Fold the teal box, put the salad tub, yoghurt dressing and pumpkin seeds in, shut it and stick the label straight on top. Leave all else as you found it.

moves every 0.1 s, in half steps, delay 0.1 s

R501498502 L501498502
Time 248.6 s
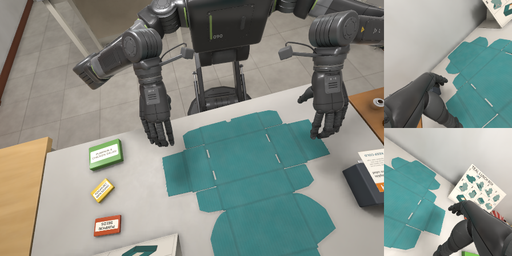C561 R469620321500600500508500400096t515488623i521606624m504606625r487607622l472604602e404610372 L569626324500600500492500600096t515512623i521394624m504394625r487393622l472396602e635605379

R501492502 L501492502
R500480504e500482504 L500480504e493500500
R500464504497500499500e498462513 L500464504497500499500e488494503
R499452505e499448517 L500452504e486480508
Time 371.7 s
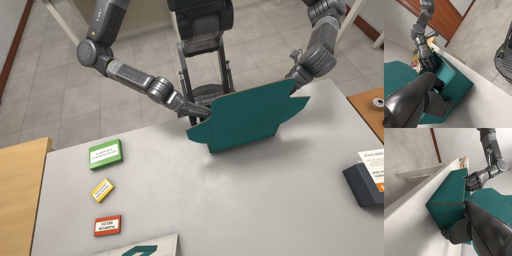C561 R494659332519576437597497524006t517536624i521557624m504558624r488558621l473560609e398613395 L549655349495596474600505502003t514464624i519444625m505447625r487449621l473448609e608616427

R497530502t500511496i500498499
hold
R495524503r500498499
hold
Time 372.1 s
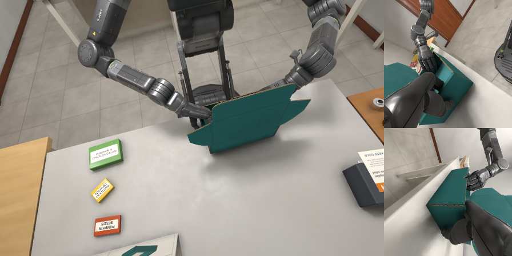C561 R494660332518577439597497524006t516536624i521557624m504558624r488558622l473560609e398613395 L549655349495597474600505502003t515464624i519444625m505447625r487449621l473448609e608616427

Rt500508498i500498500r500499500 Lt500478491i501513495m499509495
R495520503t500503499i500499500 Lt500492498i501504499m500503499r500501500
R495516503t500499500i500501500m500501500r500501500l500501500 L499500498t500501500i500499500m501500500r500499500l500499500
R495512503t500499500i500502500m500502500r500502500l500502500 L499502498t500501500i499499500m501499500l500498500
R495502503t500499500i500503500m500503500r500503500l500503500 L500498500t499502500i499498500m501498500r500498500l500497500
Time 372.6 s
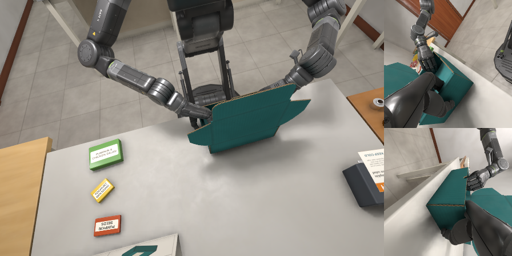C561 R494660332518577439597497524007t516535624i521557624m504558624r487558622l473560609e398613395 L549655349495597474600505502006t515465624i519443625m505446625r487448622l473447609e608616427

R494474501493498500500t500498500i500503500m500503500r500503500l500503500 L501470502t499502500i499498500m500497500r500497500l500497500
R496444500t500493499i500506500m500506500r500507500l500507500 L501436502t499505500i500494500m500492500r500492500l500494500
R497422499t499490500i500509501m500508501r500509500l500509500 L501418502t500510500i501489500m500486501r500484500l500486500
R498422501t499492500i500507501r500508500 L505422509501498502500t500508500i501491500m499489500r500487500l500489500
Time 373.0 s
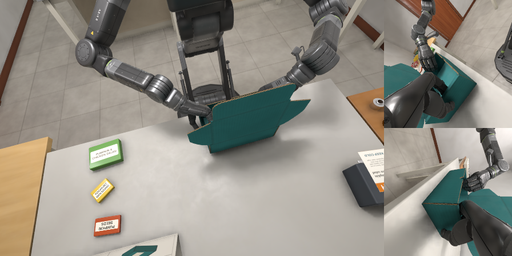C561 R494654332518576437597497525014t517532624i521561624m504562624r487562622l473564609e397611395 L549650349495597474600505502012t515468624i518440625m505442625r487445622l473443609e609614426

R493428504502502499500 L523444526505488504500r500491500l500492500
R485436509506506499500t499499500i500502500m500502500 L543462544507476508500i502499500r500496500l500494500
R462454523516514495500 L558478558508468509500
R443470534524520493500 L561482563508466509500i501500500
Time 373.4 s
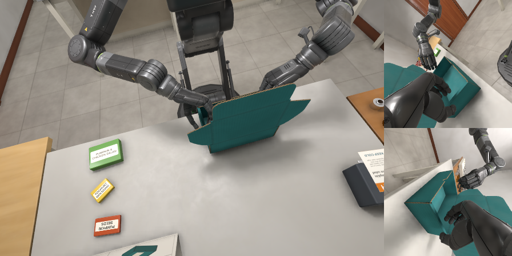C561 R492640332518576438597496523029t516525624i521568625m504569625r487570622l473571609e394606393 L553637353495597476599508511030t515476624i520431625m504431625r487431622l473431609e615610430

R432482538526522493500 L562484565508466509500
R429484538528522492500 L562484565509466511500
R431484537527522491500 L564484564509466511500
R433484536527522491500 L563486562509466511500
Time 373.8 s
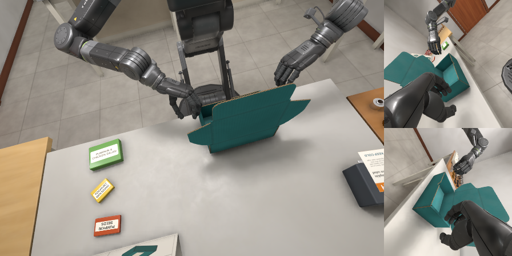C561 R479635340513586450599489507030t515524624i521569625m504569625r487570622l473571609e383599400 L566634367493598480592514535030t515476624i521431625m504431625r487430622l473428609e626603450

R442486532524520493500 L555488553508470509500
R450488525520518495500 L547490547507474508500
R455490522519514496500 L539490542506478506500e528362546
R461492516517512497500 L531490535506484506500e523318512
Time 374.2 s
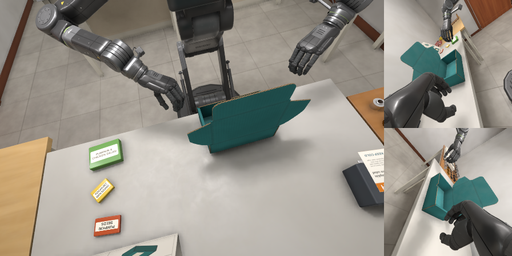C561 R467632347512592463598483490030t515524624i521569625m504569625r487570622l473571609e373587409 L578631378490598484581518556030t515476624i521431625m504431625r487430622l473428609e634584468

R467494515512510497500 L525492527505486504500e508320486
R470496513512510497500 L531494521504484502500e494368490
R472494512511510496500 L529496522505484504500e490426506
R470492513512510497500 L528494523505486504500
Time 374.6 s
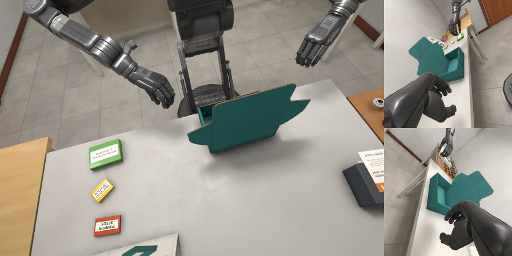C561 R459631351512595472597482481030t515524624i521569625m504569625r487570622l473571609e369579414 L584630385489598485574518565030t515476624i521431625m504431625r487430622l473428609e636551469

R458492523516512495500 L516496516502490503500
R441490531524518493500 L507498508
R430486535528522492500
R433486533526522493500
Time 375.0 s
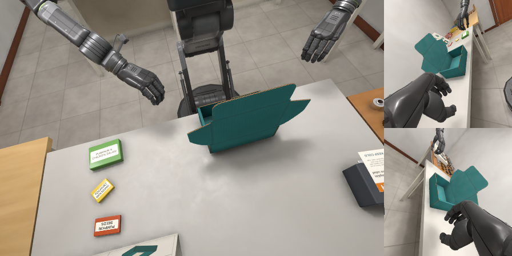C561 R450630357513598482593482469030t515524624i521569625m504569625r487570622l473571609e366565420 L588629388487598486568519571030t515476624i521431625m504431625r487430622l473428609e634545472

R454490521519516496500
L501500497
hold
hold
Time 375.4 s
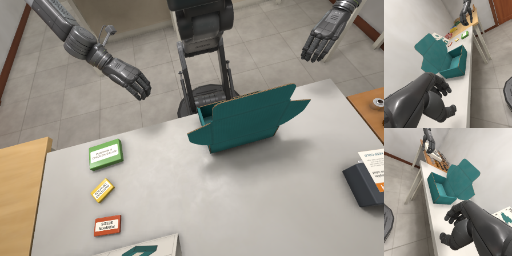C561 R441628362515599493589483457030t515524624i521569625m504569625r487570622l473571609e365551425 L588629389487598486568519571030t515476624i521431625m504431625r487430622l473428609e634545472

hold
hold
R501500497 L501500497
R500500496 L499500494
hold
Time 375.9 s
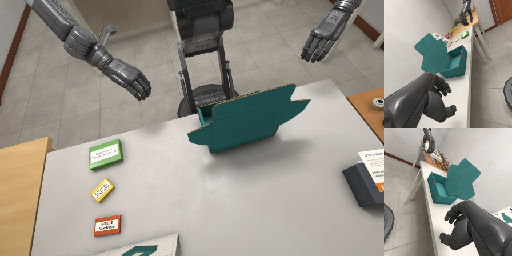C561 R441628362515599494589484457030t515524624i521569625m504569625r487570622l473571609e365551425 L588629388488598486568519571030t515476624i521431625m504431625r487430622l473428609e634545472

hold
R501500497
hold
Li500499500
Lt500505501i501492502m500496501r501503499
